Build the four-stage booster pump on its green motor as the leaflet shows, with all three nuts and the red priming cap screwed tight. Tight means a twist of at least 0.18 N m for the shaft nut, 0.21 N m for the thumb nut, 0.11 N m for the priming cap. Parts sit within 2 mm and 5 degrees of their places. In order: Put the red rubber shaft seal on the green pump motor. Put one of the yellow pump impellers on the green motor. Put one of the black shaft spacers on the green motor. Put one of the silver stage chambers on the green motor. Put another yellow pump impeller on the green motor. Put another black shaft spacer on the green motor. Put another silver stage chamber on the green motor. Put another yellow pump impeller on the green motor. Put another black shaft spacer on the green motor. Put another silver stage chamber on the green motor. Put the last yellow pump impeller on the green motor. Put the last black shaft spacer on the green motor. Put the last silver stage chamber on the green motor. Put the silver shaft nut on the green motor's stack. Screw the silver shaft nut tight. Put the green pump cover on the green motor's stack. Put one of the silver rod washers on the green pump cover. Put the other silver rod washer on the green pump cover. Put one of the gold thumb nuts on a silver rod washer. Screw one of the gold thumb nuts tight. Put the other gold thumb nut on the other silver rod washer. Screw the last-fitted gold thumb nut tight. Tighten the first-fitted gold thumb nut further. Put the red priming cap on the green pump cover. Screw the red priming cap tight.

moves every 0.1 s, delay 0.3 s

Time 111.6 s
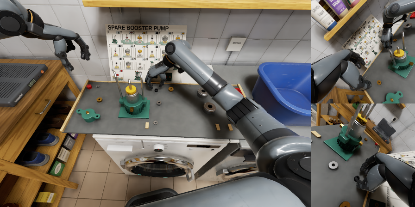C551 R500627378500600502400500497031t517523623i526571625m506570625r487540567e571594308 L431572351500600500460500408052t517488624i527419625m506419625r487460566e379525249 E488552

R500509500
R500507500
hold
hold
R500503500
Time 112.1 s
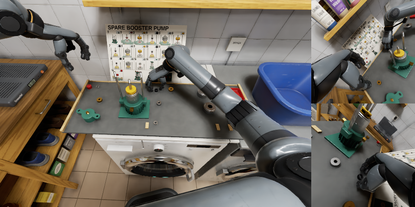C551 R500633378500600502400500497031t517523623i526571625m506570625r487540567e571596307 L431572351500600500460500408052t517488624i527419625m506419625r487460566e379525249 E488552

Ri500501500
Rt500503500i500497500m500497500
R501501500t500505500i500495500m500495500
R501499500m500495500
Rt500505500i499494500m500495500
Rt500504500i499494500m500495500
Rt500504500i499494500m500495500
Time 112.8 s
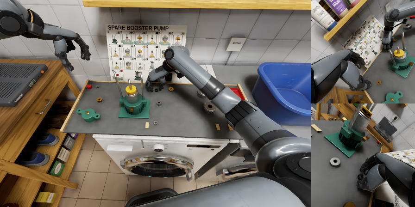C551 R500634378500600502400500497025t517526624i525568625m506567625r487540567e571596307 L431572351500600500460500408052t517488624i527419625m506419625r487460566e379525249 E488552

Rt500504500i499493500m500495500
Rt500499500i500497500m500495500
Rt500499500i500499499m500495500
Rm500494500
Rm500494500
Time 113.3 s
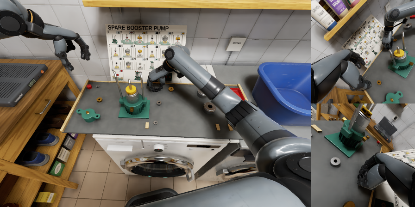C551 R500633378500600502400500497013t517530624i525560626m506560625r487540567e571596307 L431572351500600500460500408052t517488624i527419625m506419625r487460566e379525249 E488552

Rt501505499i500497499m500499499
R500497499t501511498i500494499m500498498r500500498
R499489499500501500500t501516496i499492498m500496497r500500497
R498479498500503500500t501513496i499493498
R495469495500506500500t501511497r500500497
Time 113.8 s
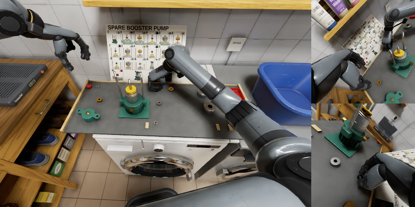C551 R500633378500600502400500497012t517529624i525559624m506555625r487540567e571596307 L431572351500600500460500408052t517488624i527419625m506419625r487460566e379525249 E488552

R492462490500510500500t501510497r500500497
R489457486500513499500t501511497
R487454484499515500500t502512496i499492497m500495497r500500497
R485454482500517500500t502514496i499491497m500494497
R484455481500518500500t502515496r500500497
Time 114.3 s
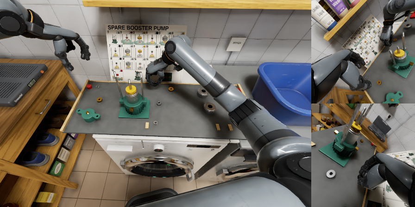C551 R498618375500600502400500508010t516531623i525559625m506555625r487540562e573594307 L431572351500600500460500408052t517488624i527419625m506419625r487460566e379525249 E488552

R483457480500518500500r500501497
R483458480499518500500i499491497
R481459478499518500500
R479460476500518500500r500501499
R477462473500517500500
